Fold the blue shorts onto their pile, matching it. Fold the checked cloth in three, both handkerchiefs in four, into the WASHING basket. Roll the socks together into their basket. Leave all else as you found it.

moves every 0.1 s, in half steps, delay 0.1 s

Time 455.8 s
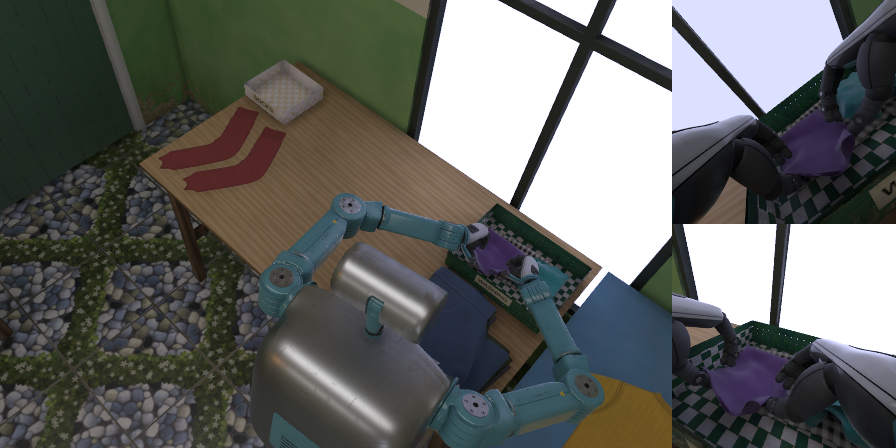C555 R631872476463583543569493572028t515526625i521568625m504568625e637823365 L611872493521598501428516432028t515475624i521431625m504432625e512814482

hold
R500500500
hold
Lt500501500i500499500m500498500
R502500499497500499500 L499500498497500503500
R503498497497500497500 L498500496494500505500t500503500i500498500m500497500
R506494495495500498500 L497498495489500509500i500498500
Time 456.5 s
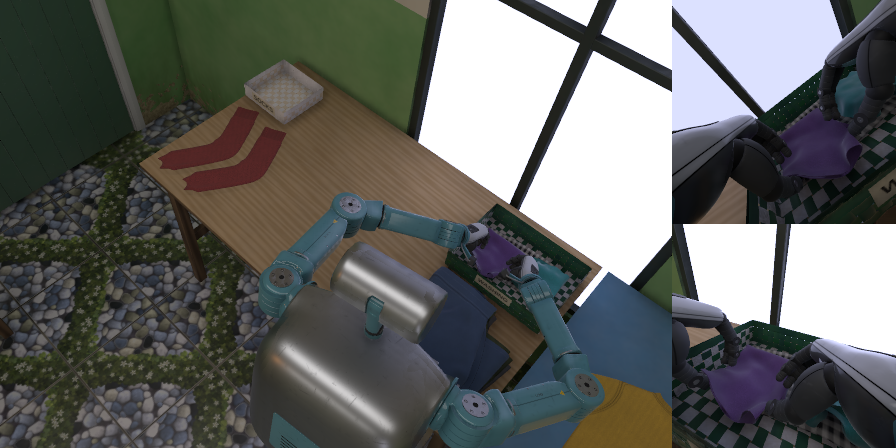C555 R631872476464583542569493572030t515525625i521569626m504569625e637822366 L611872493519598499428514432032t515476624i521430625m504429625e512813482

R508492494493500499500 L496498495486500513500t500503500i500498500m500498500
R512490492492500497500 L497498497487500515500t501503500i500497500m500497500
R511488491491500495500 L497496497487500515500
R511484491490500493500 L497492497492500510500
R514480491489502490500 L496488500t500501500
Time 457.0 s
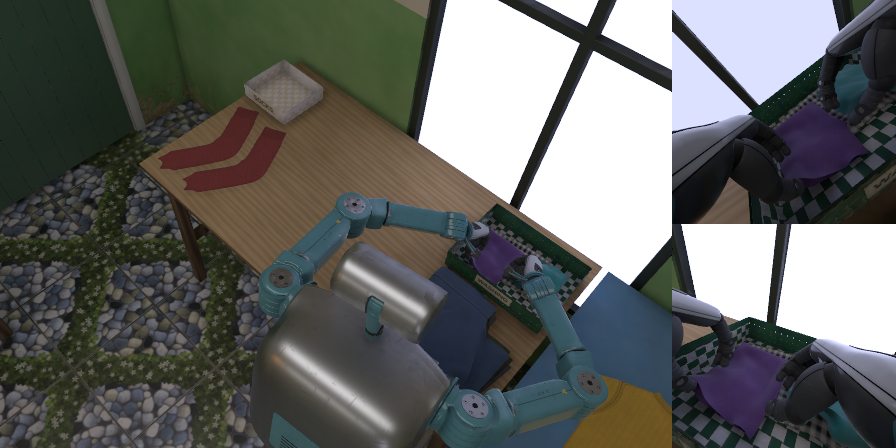C555 R634870474466587536568496573030t515525625i521569626m504569625e638818366 L610871491508599488428497431039t515480624i521426625m504426625e516811480

R516478491489502490500e506472504 L495482503
R516474491491500489500 L494478505
R516472488489500485500 L493472508503500497500
R516472486488500484500 L491468509506500493500
R517472485489502481500 L490462511507500492500
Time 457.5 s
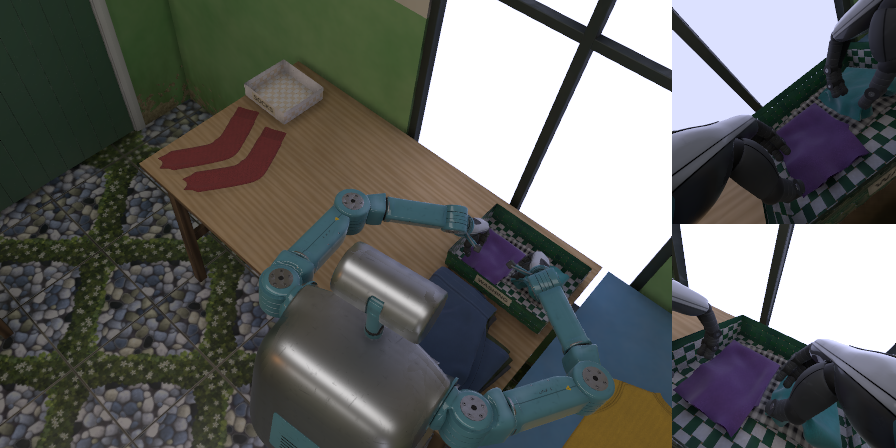C555 R638864471475593529569496573030t515525625i521569626m504569625e639813366 L608866492508599488427498431040t515481624i521426625m504425625e514809482

R517472485489502481500 L491460513509500491500e476476515
R515476489492502484500 L492462512509500491500
R511482491494500487500 L494470511506500493500
R506492495 L496484506503500497500
L501494502
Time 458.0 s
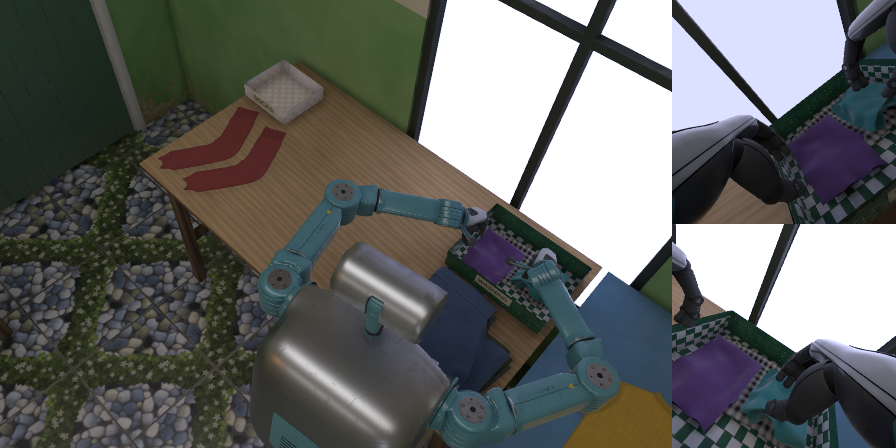C555 R643857467491597521568491572030t515525625i521569626m504569625e640808366 L606856496516599496428509431040t515481624i521426625m504425625e508804486

hold
R500500500
Rt500499500i500501500m500501500
R500500500499496498500 L498498501
R502500499498490496500t500498500i500502500m500502500 L494496501
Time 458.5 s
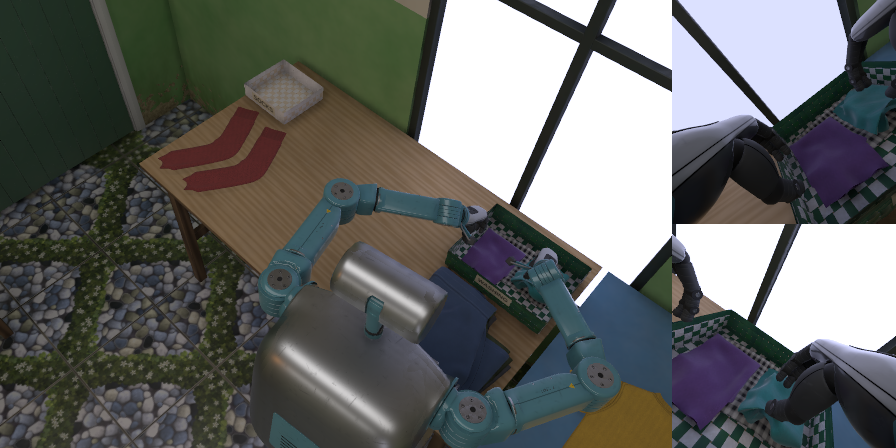C555 R643857467491598520567491573031t515524625i521570626m504570625e640808366 L606856496516599496428509431040t515481624i521426625m504425625e508804486

R502500499497484495500 L491492500
R501500497498478492500t500498500 L489490501
R501500497498474492500t500498500i500502500m500502500 L487490501500502500500
R503500497498474492500 L487490501
R504500498498474490500t500497500i500503500m500503500 L487490501
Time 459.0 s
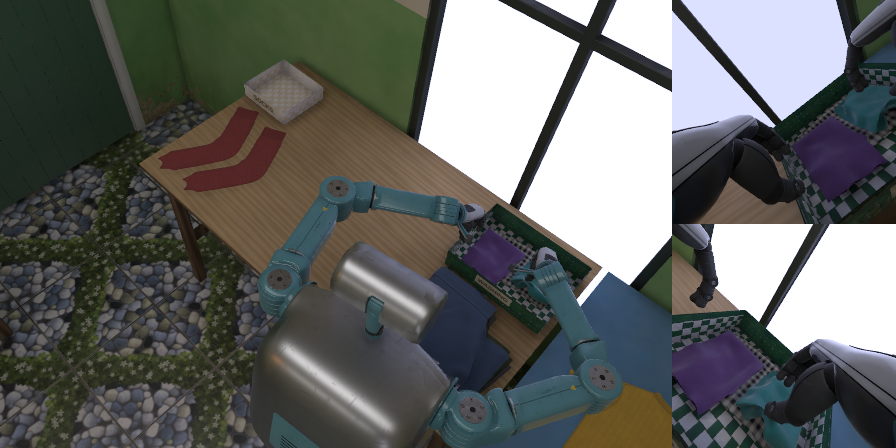C555 R643857466494598517553489584035t515522625i521572626m504572625e640807365 L604854496516599496427509432040t515481624i521426625m504425625e505803487

R504500498498474490500i500501500 L487490500
R504500498498472492500t500497500i500503500m500503500 L487490500
R503502497498472492500i500501500m500501500e502490499 L487490501500502500500
R503502497498474490500t501497500i500503500m500503500 L487490501
R501502497498474490500m500501500 L487490501
